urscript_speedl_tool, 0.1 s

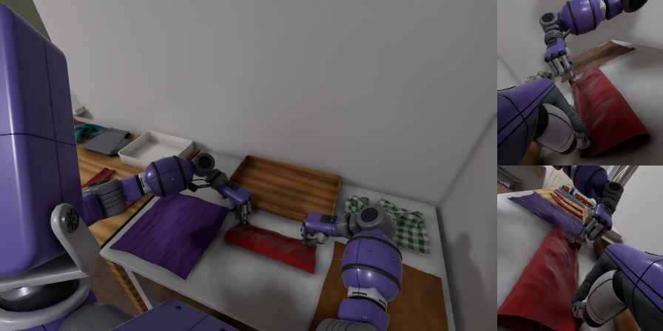R 151 660 474, -25 96 12, -80 -27 54, 0, tips 13 39 123, 17 47 124, 6 45 63, -10 44 55. L -39 659 561, 17 95 -25, -91 26 33, 0, tips 15 -40 125, 18 -52 126, 7 -45 63, -10 -43 56. Base. Camera 1468, -2 61 79, 100 3 0

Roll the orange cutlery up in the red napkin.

speedl(in_tool([-0.008, 0.001, 0.003, 0.00, 0.00, 0.00]), a=5) # right
rq_move(255) # right
set_thumb([0.000, 0.000, 0.000]) # right
set_index([0.000, 0.000, 0.000]) # right
set_middle([0.000, 0.000, 0.000]) # right
set_ring([0.000, 0.000, 0.000]) # right
speedl(in_tool([-0.008, 0.003, 0.009, 0.00, 0.00, 0.00]), a=5) # left
rq_move(255) # left
set_thumb([0.000, 0.000, 0.000]) # left
set_index([0.000, 0.000, 0.000]) # left
set_middle([0.000, 0.000, 0.000]) # left
set_ring([0.000, 0.000, 0.000]) # left
set_base([0.000, 0.000, 0.00])
